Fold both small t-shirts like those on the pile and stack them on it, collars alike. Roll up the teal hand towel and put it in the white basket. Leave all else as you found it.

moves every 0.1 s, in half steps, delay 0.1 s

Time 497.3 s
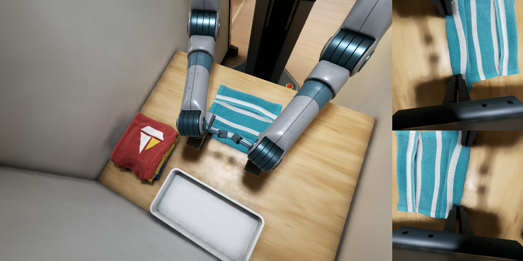C569 R488700316513597518456522413008e489631388 L530700295506597522545478587005e583621343

R479502466491500505500 L482502461491500505500
R473500453487500507500 L477500452488500506500
R471498452485500509500 L475496447487500507500
R475494457484500508500 L477496454484500508495
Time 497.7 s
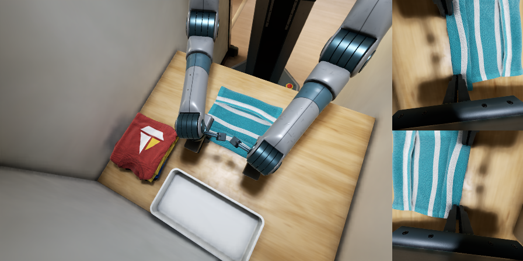C569 R485700311511598514455518412008e488630386 L528700290504598518545482587005e581618341

R481492470483500509500 L483492464483500509500
R488490483483500509500e506512518 L490490480483500509500
R494488495483500509500 L498486493481500511500
R499484507481500511500 L503482505481500511500
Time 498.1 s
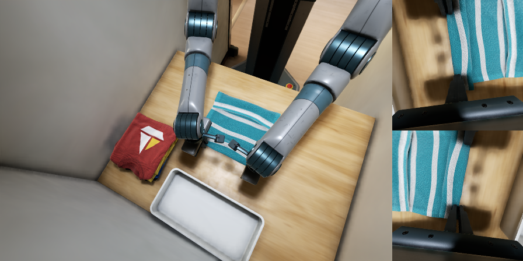C569 R482699306508599508455510411007e488630386 L525699284500599512546489588000e581618340

R503480512480500510500 L507480513480500510500
R506480518479500511495 L508480516480500510500
R508480519479500511500 L508480519479500511500
R508484522477500513500 L510484520477500513500
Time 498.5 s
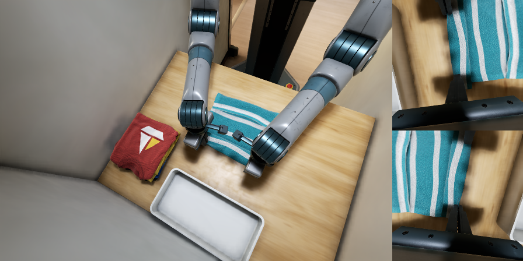C569 R483696307502600496455497411003e489634394 L526696285494600500546502589000e587625346

R509490517483500509500 L506490518483500509500
R506494512 L506494512
hold
hold
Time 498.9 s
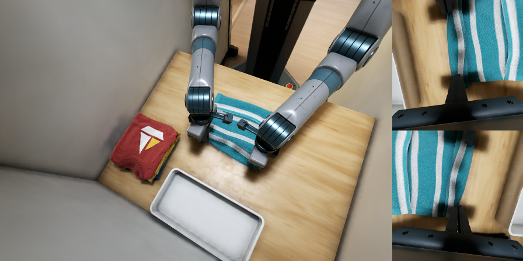C569 R484694310497599487455488412003e491638402 L527694288490599491546513588000e594631353

hold
hold
hold
L500498500504500498510
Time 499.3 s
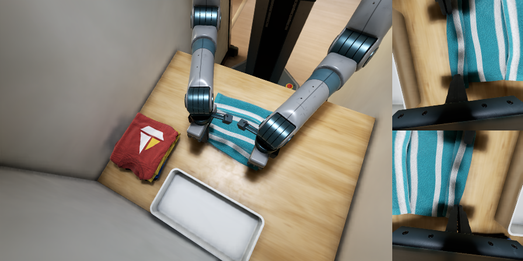C569 R483695310497599487455487412003e491638403 L527695288490599491546513588000e594631354

L498498496508500496519
L496498489516500492500
L495498486523500487513
L494498482530500485500
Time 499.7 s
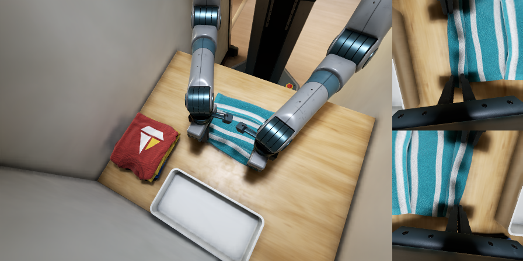C569 R483695310497599487455487412003e491638403 L526695287492600496546507589031e592629351

L494496482531500483506
L494496485530500485500
L497496490525500487500
L498502496520500490500
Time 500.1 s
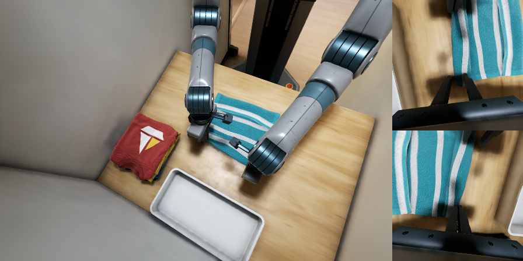C569 R483695310497599487455487412003e491638403 L525695284500599512546489588038e583619340

L501508498516500492500
L500520500512500494500
L502526501509500495500
L502528501
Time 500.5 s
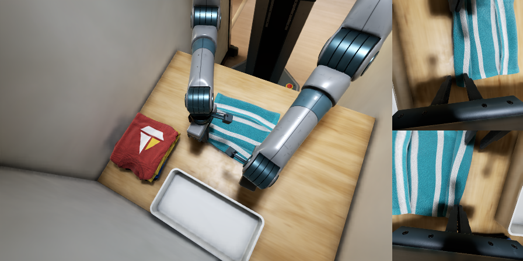C569 R483695310497599487455487412003e491638403 L525697283505598521545479587038e575609333

L502522504504500498495
L506514505
L507506508501500498494
L507506511
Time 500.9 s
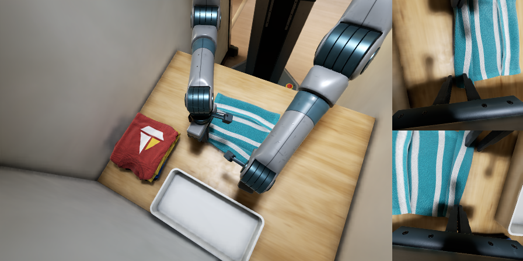C569 R483694310497599487455487412003e491638403 L525700283506597524545476586027e569601329

L507506511500500500495
L507506513
L510504513500500500493
L509504515500500500500
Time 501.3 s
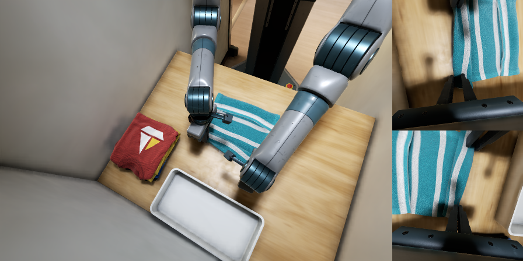C569 R483695310497599487455488412003e491638403 L525700284506597524545476586017e569602330

L509506515500500500494
L509506515
L510506513500500500494
L510506513
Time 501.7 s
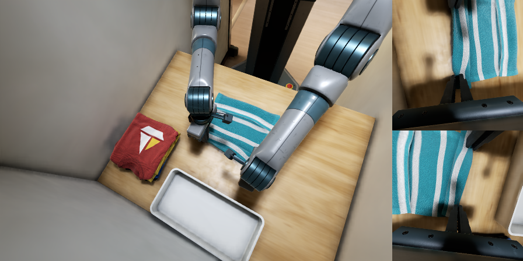C569 R483695310497599487455487412003e491638403 L525700284506597524545476586012e571604331

L510508513
L512508514
L512508514
hold
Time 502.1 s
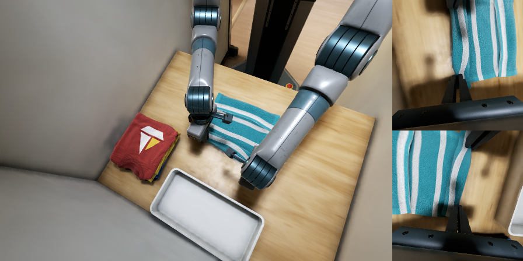C569 R483695310497599487455487412003e491638403 L526700285506597524545476586009e572607332

L510508510
hold
hold
hold
L507504508493500502500
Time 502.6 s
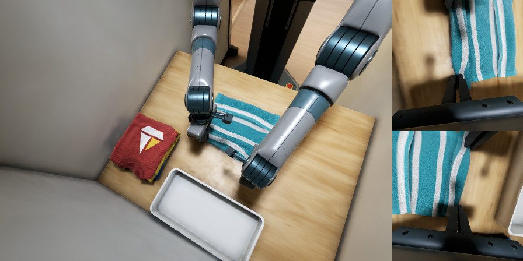C569 R483695310497599487455487412003e491638403 L526700286506597524545476586009e573608333

R502498501499500502500 L508498509487500507500
R503496502496500502500 L507492511476500512500
R503496505495500503500 L509484512469498517500
R503496505495500503500 L509480515462498519500
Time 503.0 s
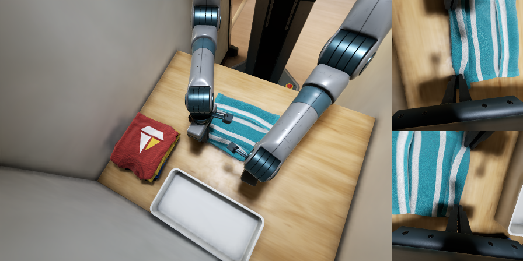C569 R484695310497599486455487412003e491638403 L526699286503599516545484588008e578614337

R502496507492500504500 L509476515458500521500
R504496508491500505500 L508478516458500521500
R506496512487500507500 L508480516461500520500
R509494517481500511500 L510484523464500520500
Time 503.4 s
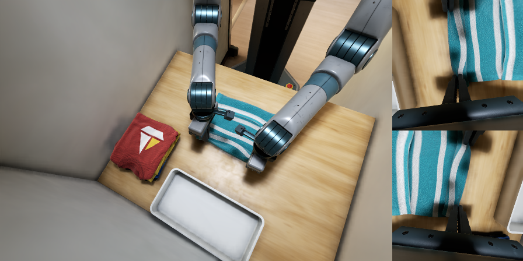C569 R484694311495598483455482412003e491639406 L527696288492600496546507589006e591628350

R512492524476500512500 L512486527465500518500
R512492527472500513500 L514488531465500518500
R512492530470500515500 L514490531465500518490
R514496531470500515500 L514494531466500517500
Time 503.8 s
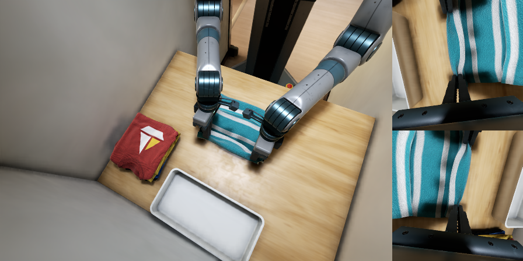C569 R485693314489595471457469415003e493642416 L529694291483596477544528585005e602636362

R514498531469500517500 L514498531466500517500
R514500531469500517500 L512500530466500517500e559526584
R512500530469500517500 L514502531468500518500e557524586
R512502530469500517500 L512500530468502518500
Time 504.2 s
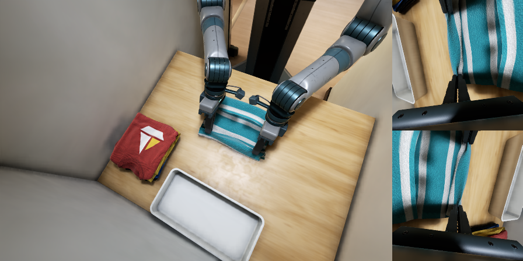C569 R487693318482588457460453421003e496644430 L531694296475589461540546579005e612641374

R512504530470500515500 L511502529469500517500
R512506527470500515500 L510506526470500515500
R513510525472500513500 L509508525470500515500
R510512523475500513500 L510512520475500513500
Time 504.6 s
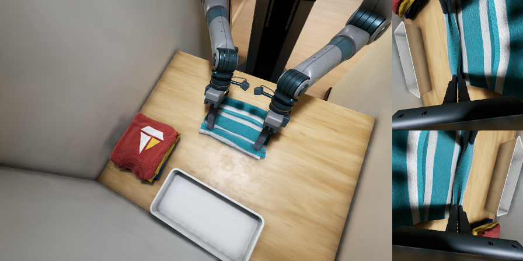C569 R489694323475579444464439430003e499645443 L532695300468579448536561571004e620644386

R508514519479500511500 L509512517479500511500
R507510513 L506508512485500509500
R504508508492500504500
L502502504496500502500
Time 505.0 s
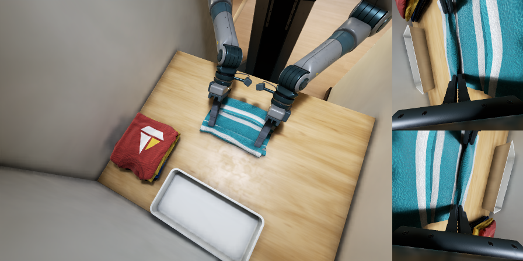C569 R490696325471571436467430437003e502644452 L533696302463571440532570564004e624645394

hold
hold
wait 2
R503500505 L502500504
R507500511499500502500 L504500508497500500500
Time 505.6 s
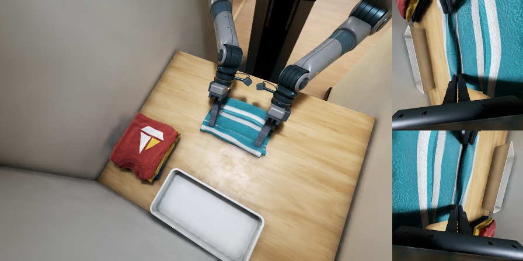C569 R490696326471571435468429437003e502644454 L533696303463571440532571563004e625645396

R509502515 L506502512
R510502516496500502510 L507502513496500502510
R507500511497500500505 L505500509497500500504
R505498507 L503496505499500502500
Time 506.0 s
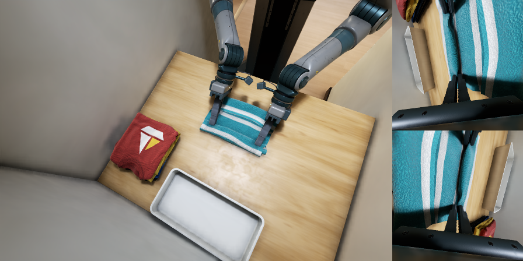C569 R491697327470570435468429438013e503644455 L534697304463570439532571562015e626645397

R502494501500500500507 L500494500499500502506
R498494499500500500509 L498494499500500500507
R498492499 L497494498
R498492499 L498492499
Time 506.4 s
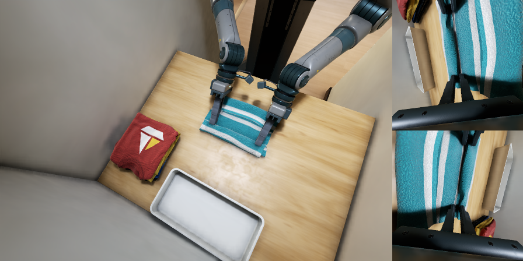C569 R492696328470570435468428438015e504644456 L534697304463569438532572562014e626645398

R502490504503500500500 L500488503503500500500
R504486508504500498503 L504484508504500498503
R506480512508500496500 L507480511508500496500
R507476513513500493503e499500489 L509478515513500493504
